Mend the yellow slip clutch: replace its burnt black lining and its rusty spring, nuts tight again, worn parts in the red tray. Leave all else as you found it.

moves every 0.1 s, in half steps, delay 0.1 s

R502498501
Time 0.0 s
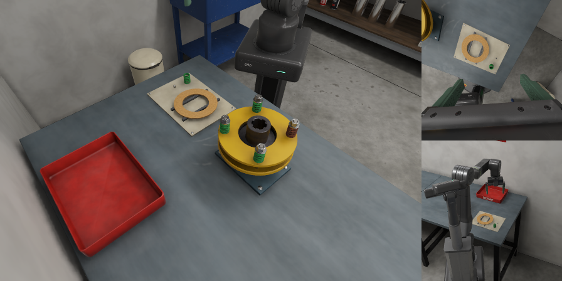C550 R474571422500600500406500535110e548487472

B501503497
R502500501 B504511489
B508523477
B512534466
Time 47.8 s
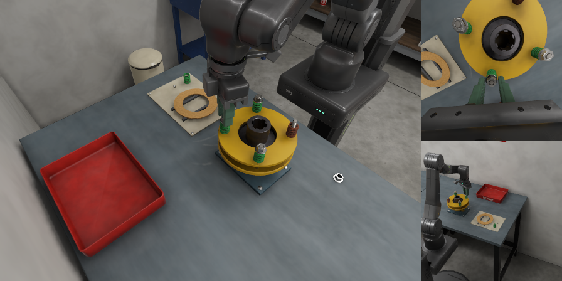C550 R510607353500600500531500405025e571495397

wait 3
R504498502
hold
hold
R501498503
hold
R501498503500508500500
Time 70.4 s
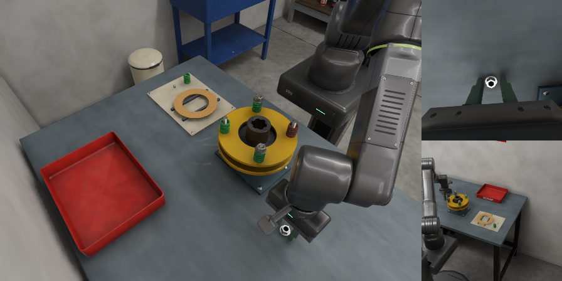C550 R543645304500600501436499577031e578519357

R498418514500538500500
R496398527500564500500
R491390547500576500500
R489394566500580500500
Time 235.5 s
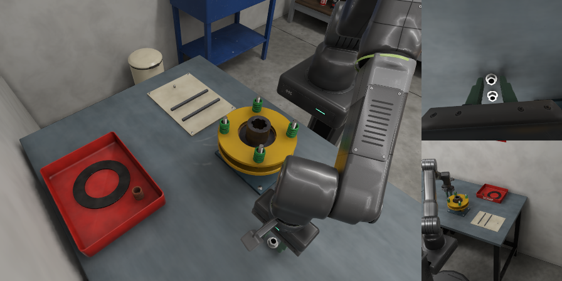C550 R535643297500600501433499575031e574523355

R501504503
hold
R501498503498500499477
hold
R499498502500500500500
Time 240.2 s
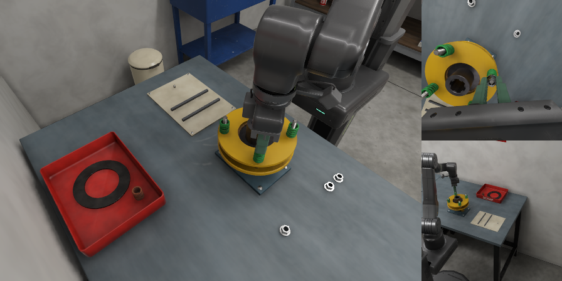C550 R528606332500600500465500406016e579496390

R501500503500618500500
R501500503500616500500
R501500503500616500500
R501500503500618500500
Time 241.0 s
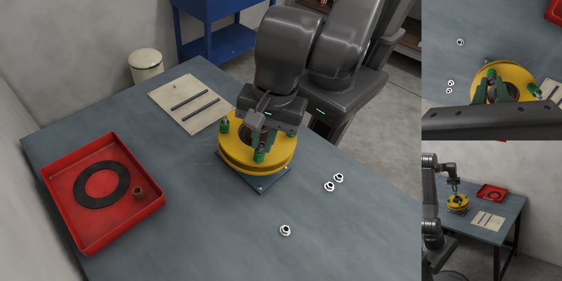C550 R528606332500600500420500560016e579496390

R501500503500618500500
R501500503500618500500
R501500503500616500500
R501500503500616500500
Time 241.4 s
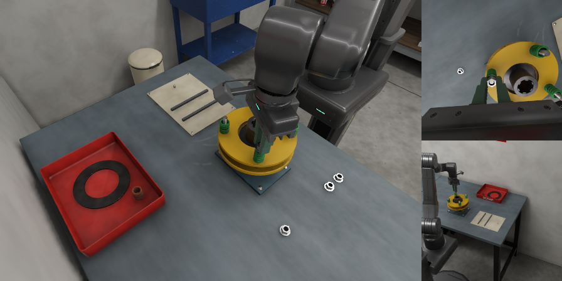C550 R528606332500600500483500599016e579496390

R501500503500618500500
R501500503500618500500
R501500503500616500500
R501500503500616500500
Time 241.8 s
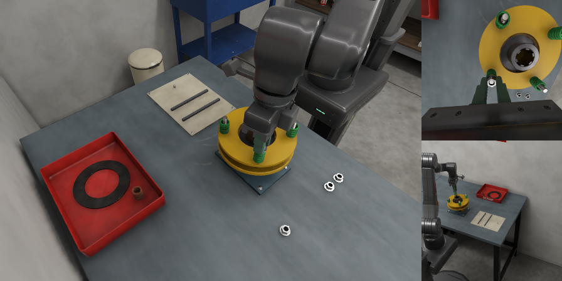C550 R528606332500600500565500576016e579496390

R501498503500618500500
R501498503500610500510
R501498503500568500509
R501498503500524500500
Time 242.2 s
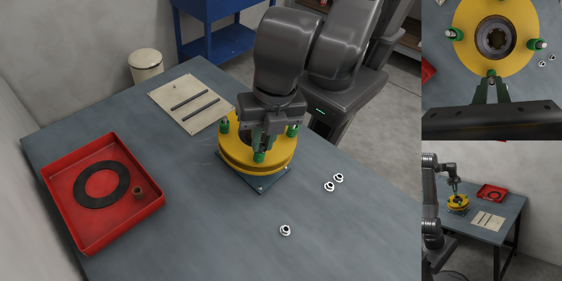C550 R528606332500600500600500503016e579496390

hold
R501498503500492500500
R501498503500452500500
R501498503500408500500
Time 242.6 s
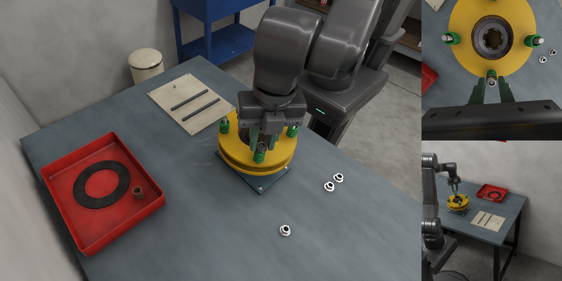C550 R528606332500600500600500508025e579496390

R501498503500386500500
R501498503500384500500
R501498503500384500500
R501500503498382499500
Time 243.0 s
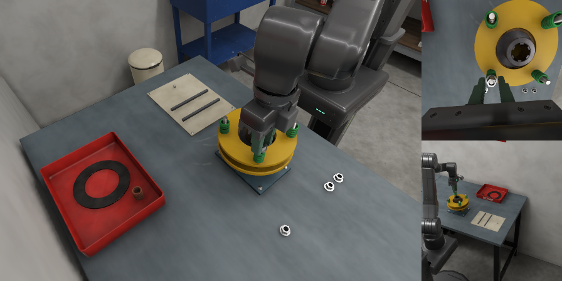C550 R528606332500600501562500579025e579496390

R499500502498382499500
R499498502500384500500
R502498501500384500500
R502498501500384500500
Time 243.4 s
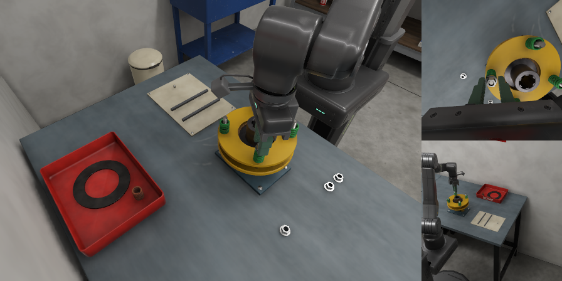C550 R528606332500600500479500598025e579496390

R501498503500384500500
R501498503500382500500
R501500503500382500500
R501500503500384500500
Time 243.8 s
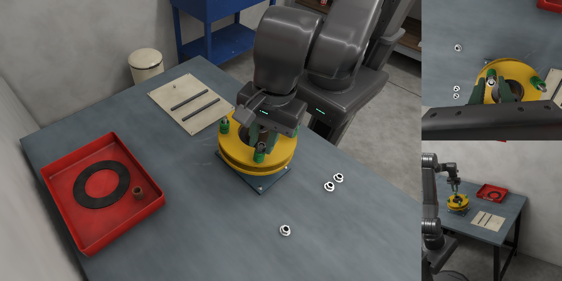C550 R528606332500600500412500547025e579496390

R501498503500384500500
R501498503500382500500
R502498501500382500500
R502498501500384500500
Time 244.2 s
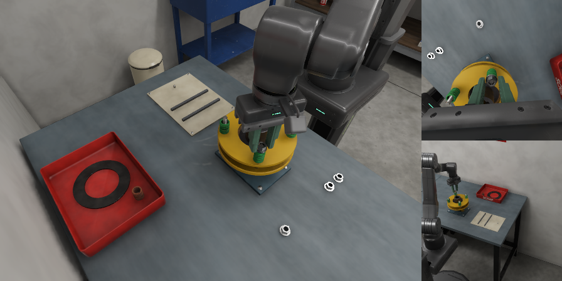C550 R528606332500600500407500462025e579496390

R501498503500384500500
R501498503498384499500
R501498503498384499500
R501498503500382500500
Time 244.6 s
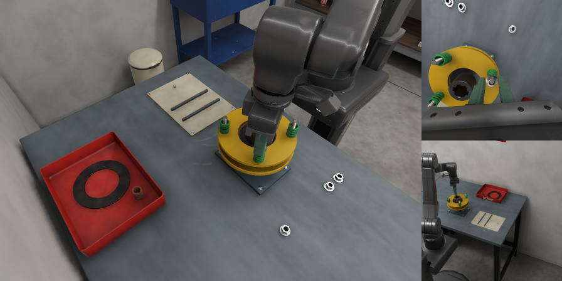C550 R528606332500600500469500405025e579496390

R501500503499382502500
R501500503500392500483
R501498503500432500500
hold
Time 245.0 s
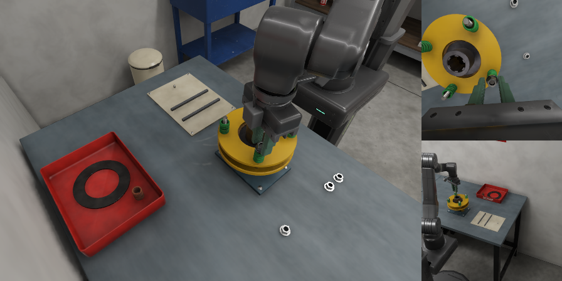C550 R528606332500600500547500412025e579496390

R501498503498496499500
hold
hold
R501498503500508500500
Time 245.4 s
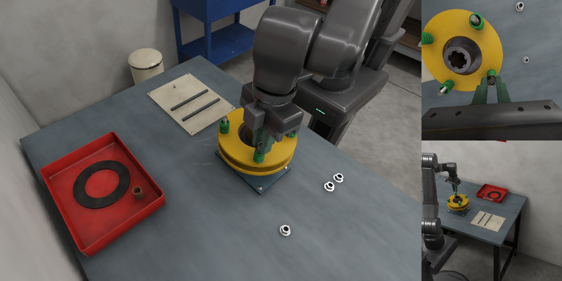C550 R528606332500600500551500414016e579496390

R501498503500548500500
R501500503500592500500
R501500503500614500500
R501500503500616500500
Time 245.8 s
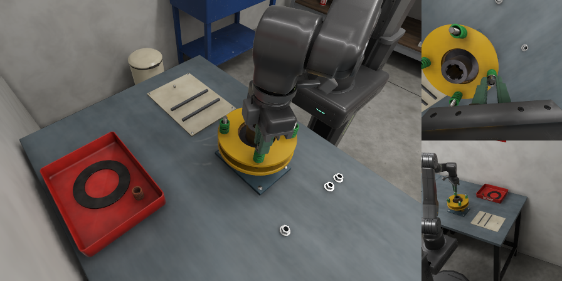C550 R528606332500600500497500400016e579496390

R501500503500616500500
R501500503500618500500
R501500503500618500500
R501500503500616500500
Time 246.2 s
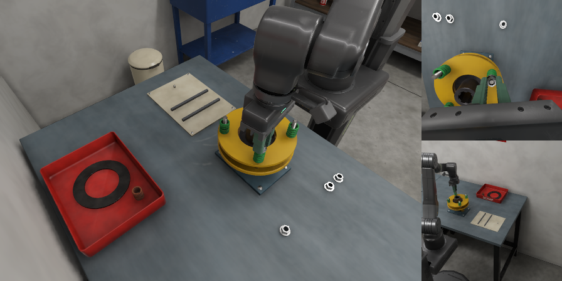C550 R528606332500600499429500430016e579496390

R501500503500616500500
R501500503500618500500
R501500503500618500500
R501500503500616500500
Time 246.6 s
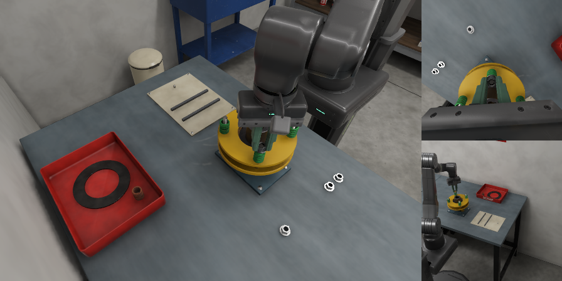C550 R528606332499600500402500520016e579496390

R501500503500616500500
R501500503500618500500
R501500503500618500500
R501500503500616500500
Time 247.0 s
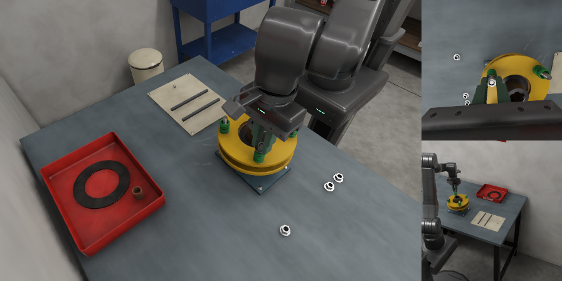C550 R528606332499600500444500583016e579496390

R501500503500616500500
R501500503500616500500
R501500503500618500500
R501500503500618500500
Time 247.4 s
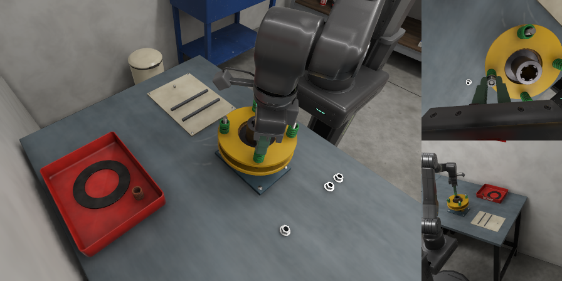C550 R528606332500600500526500596016e579496390

R501500503500616500500
R501500503500616500500
R501498503500618500500
R501498503500610500510
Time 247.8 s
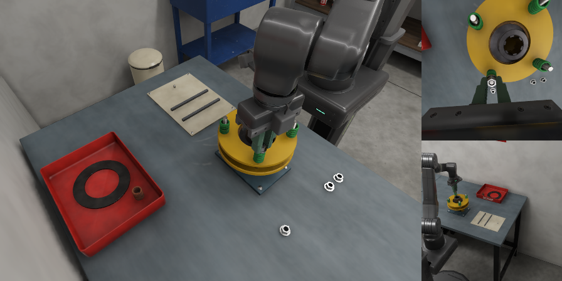C550 R528606332500600500591500542016e579496390

R501498503500568500509
R501498503500524500500
hold
hold
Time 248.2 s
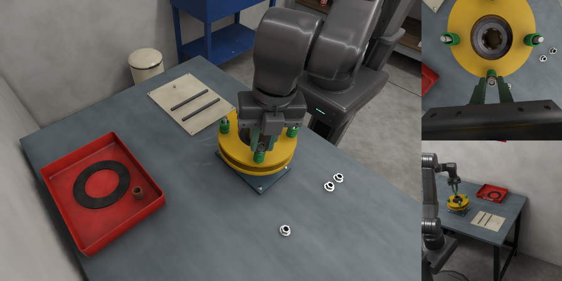C550 R528606332500600500600500501025e579496390

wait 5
R501500503
hold
hold
R502498501
hold
R501498503500492500500
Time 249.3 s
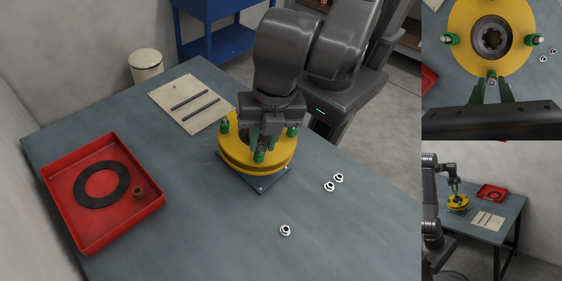C550 R528606332500600500600500502025e579496389

R501498503500452500500
R501498503500410500500
R501498503498388499500
R501500503498384499500
